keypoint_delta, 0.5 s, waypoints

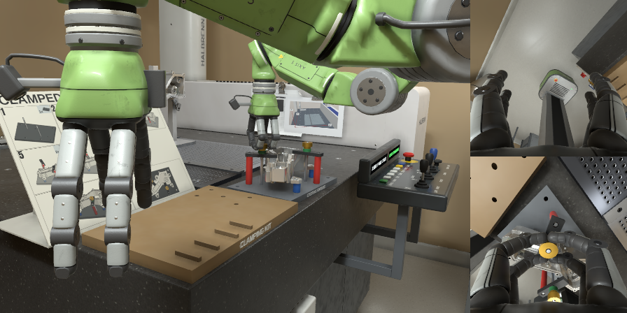R 74 198 1046, 0 100 0, -25 0 97, 0, tips 18 -8 129, 18 7 129, -18 7 129, -18 -8 130. L -108 132 344, 0 100 0, -9 0 100, 126, tips 18 74 147, 18 -74 147, -18 -74 147, -18 74 147. Base. Camera 1157, 0 20 98, 100 -2 0

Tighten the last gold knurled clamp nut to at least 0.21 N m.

R499499500531500513470500486t500492501i500510501m500509502r500491501 L500500500 B500500500
